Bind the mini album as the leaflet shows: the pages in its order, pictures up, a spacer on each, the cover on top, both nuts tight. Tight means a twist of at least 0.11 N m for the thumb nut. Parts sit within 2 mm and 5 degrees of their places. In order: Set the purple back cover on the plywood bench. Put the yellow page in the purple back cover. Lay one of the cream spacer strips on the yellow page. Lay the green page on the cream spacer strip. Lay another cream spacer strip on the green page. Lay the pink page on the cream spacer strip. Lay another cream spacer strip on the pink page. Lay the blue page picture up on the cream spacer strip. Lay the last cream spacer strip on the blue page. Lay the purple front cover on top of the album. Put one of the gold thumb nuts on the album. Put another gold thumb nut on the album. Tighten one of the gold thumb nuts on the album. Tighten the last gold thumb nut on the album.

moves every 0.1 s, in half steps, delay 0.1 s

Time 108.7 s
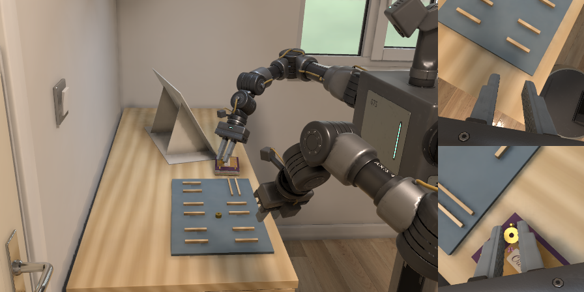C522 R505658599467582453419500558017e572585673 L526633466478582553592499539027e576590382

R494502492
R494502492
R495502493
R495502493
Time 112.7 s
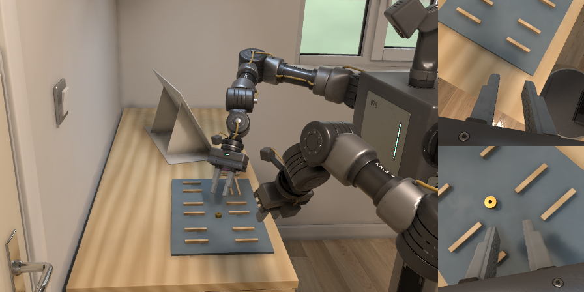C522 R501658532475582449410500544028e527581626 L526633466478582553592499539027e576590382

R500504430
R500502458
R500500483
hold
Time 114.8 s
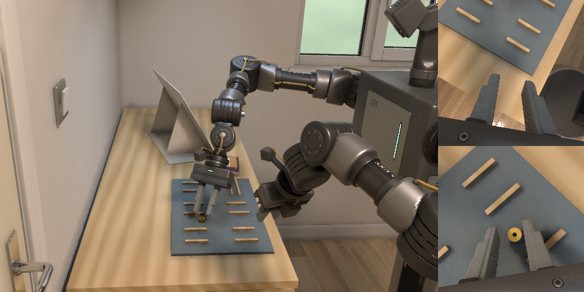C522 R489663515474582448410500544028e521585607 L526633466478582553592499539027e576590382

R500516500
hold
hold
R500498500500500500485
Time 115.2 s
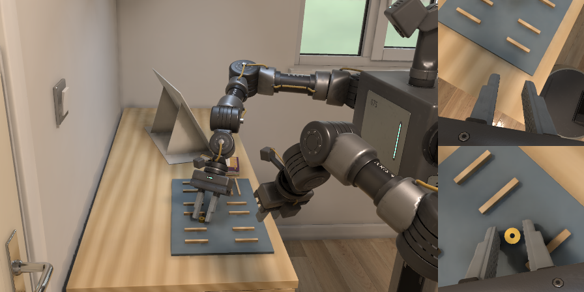C522 R489666515475582448410500544028e521587607 L526633466478582553592499539027e576590382

hold
hold
R500500500
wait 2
R500484500
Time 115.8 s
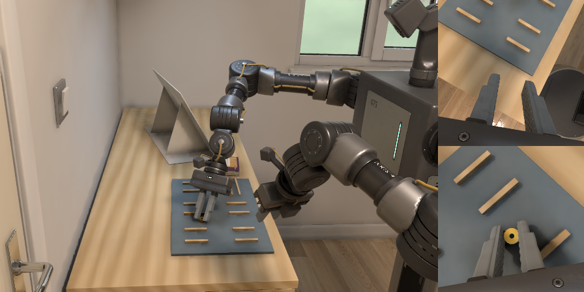C522 R489666515475582448410500544017e521587607 L526633466478582553592499539027e576590382

R500466500
R501452502
R501450502
R500456500
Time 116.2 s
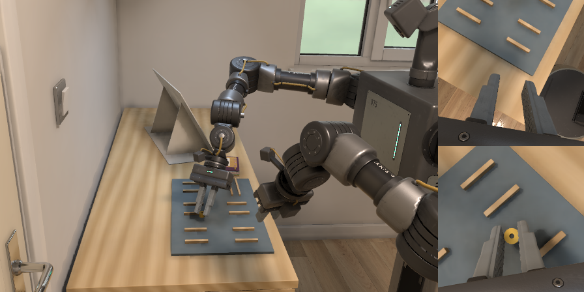C522 R489658515475582448410500544017e522581608 L526633466478582553592499539027e576590382

R500468500
R500484500
R500494500
hold
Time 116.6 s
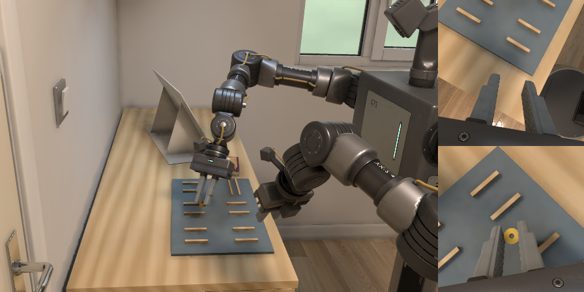C522 R489653515475582448410500544017e522578608 L526633466478582553592499539027e576590382

hold
hold
B500500494
B500500482
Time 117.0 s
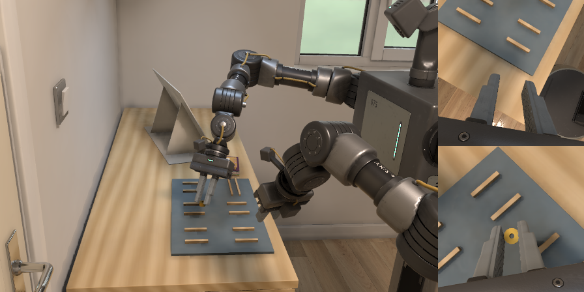C522 R489653515475582449410500544017e522578609 L526633467479582553592499538027e576590382

B500500468
R499500506 L499500506 B500500457
B500500447
R501500504 B500500438
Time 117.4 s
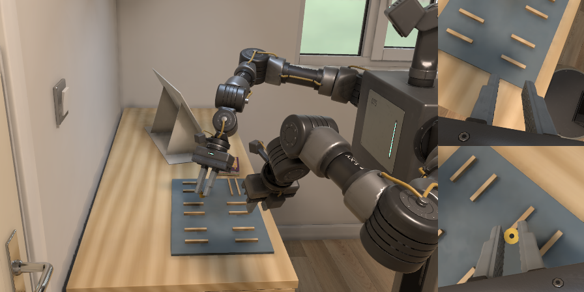C522 R489653534468582452416500555017e533578623 L519633481485582555596499527027e558590391

B500500432
L501498502 B500500426
L499498503 B500500424
B500500423
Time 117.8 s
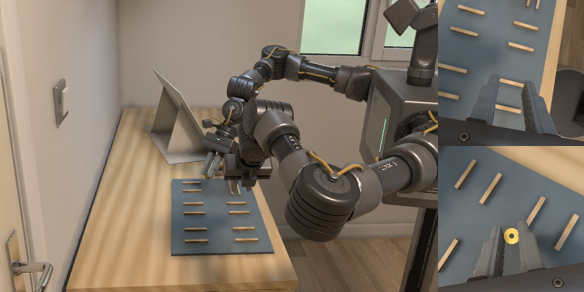C522 R495653567459582460430500572017e557578644 L513633509498582557600499505027e531590413

B500500426
B500500430
B500500437
B500500445
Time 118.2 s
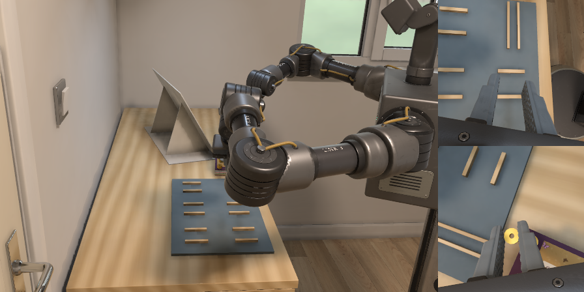C522 R507653597451582470447500585017e584578659 L512633537510582556599499484027e509590438

L501500497 B500500454
B500500465
B500500476
R499500496 L501500497 B500500489
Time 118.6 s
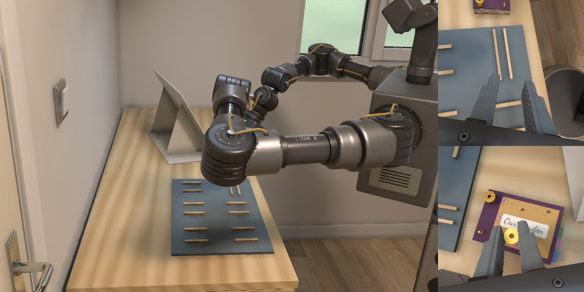C522 R516653612448582475457500590017e600578664 L514633551516582555596499473027e500590454

L499500496
R498500497
R499498498
hold
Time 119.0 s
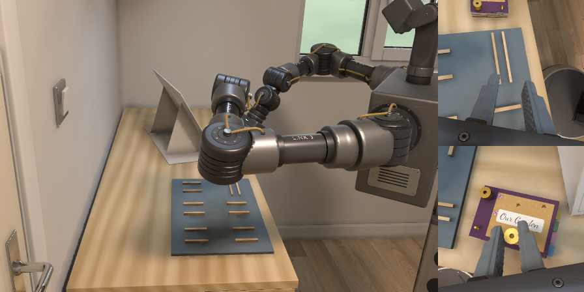C522 R516653612448582476458500591017e600578664 L514633551516582555596499472027e500590454

hold
hold
hold
R506504481500496500500
R510510462500492500500
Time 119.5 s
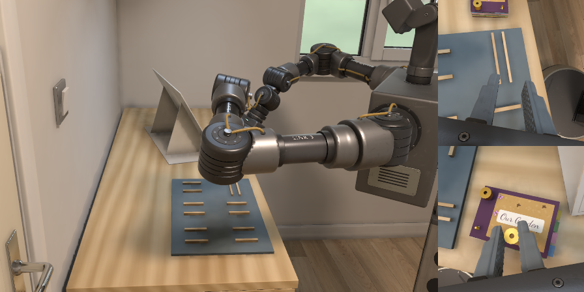C522 R516653612448582476457500590017e599578664 L514633551516582555596499472027e500590454

R513516449500490500500
R514518446500492500500
R513518452500494500500
R509514467
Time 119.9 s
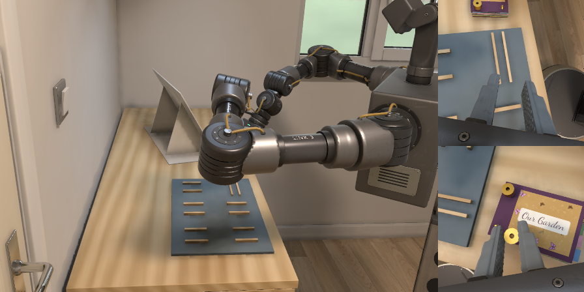C522 R518656601450582472452500588017e596581661 L514633551516582555596499472027e500590454

R506508484
hold
hold
R500500500
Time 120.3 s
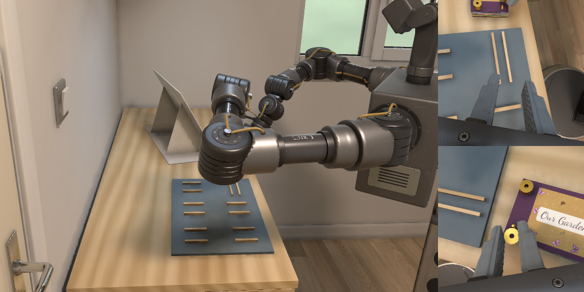C522 R519658598450582472451500587017e595582660 L514633551516582555596499472027e500590454

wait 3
R497500499
R493502497
R492502496
R489502495
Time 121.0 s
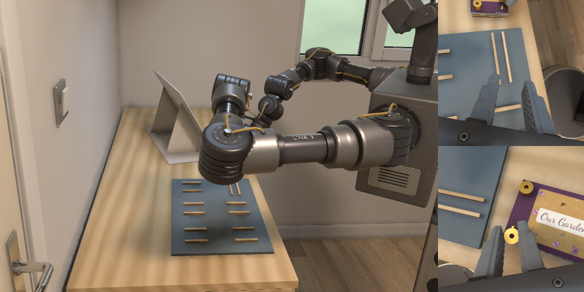C522 R518658598450582472451500587017e594582660 L514633551516582555596499472027e500590454

R489502495
R491504494
R493506497
R497506499
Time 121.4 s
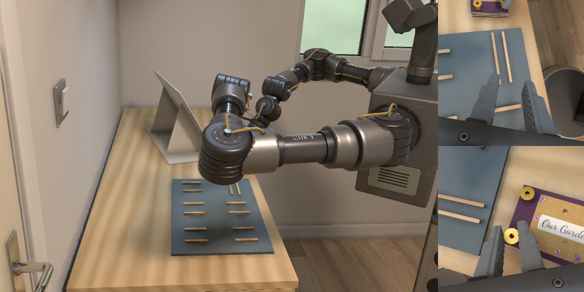C522 R516659596450582472451500587017e592583658 L514633551516582555596499472027e500590454

R500508500
R500510500
R500510500
R500508500
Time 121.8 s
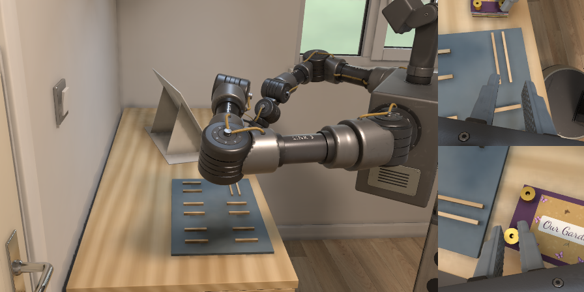C522 R516661597450582472451500587017e592584658 L514633551516582555596499472027e500590454

R500506500
R500500500
hold
hold
hold
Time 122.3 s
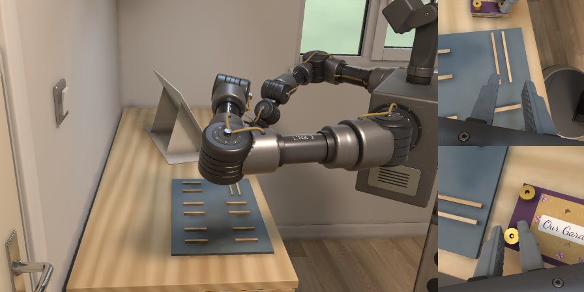C522 R516661597450582472451500587017e592585658 L514633551516582555596499472027e500590454

hold
hold
R500500500500500500511
hold
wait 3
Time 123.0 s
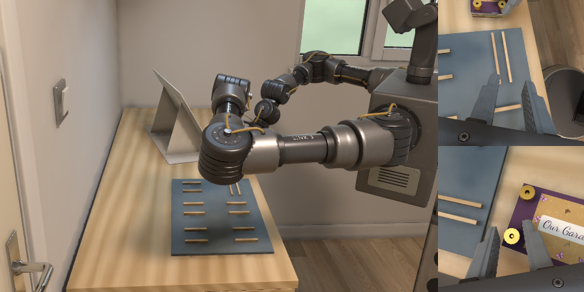C522 R516661597450582472451500587028e592585658 L514633551516582555596499472027e500590454

hold
R501496502
R501480504498498501500
R499464513498496504500
R497470531492490510500
R494486548489484515486
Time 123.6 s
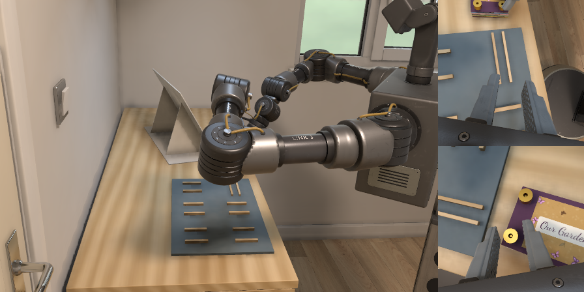C522 R516657598449580470449500586028e596583662 L514633551516582555596499472027e500590454

R493498563485480517500
R492498566485478520500
R493498561485478520500
R495500552485482517500
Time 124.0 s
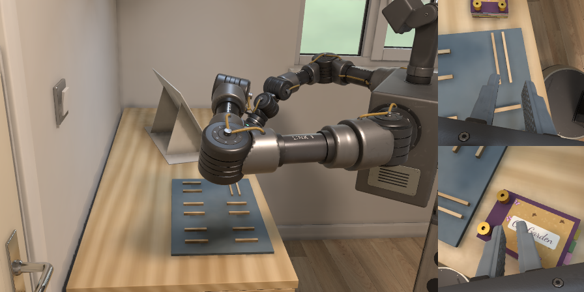C522 R514656611445570455437501578014e608590671 L514633551516582555596499472027e500590454

R497508538489488512500
R498518526494492509500
R498524511
R499526503498498501500
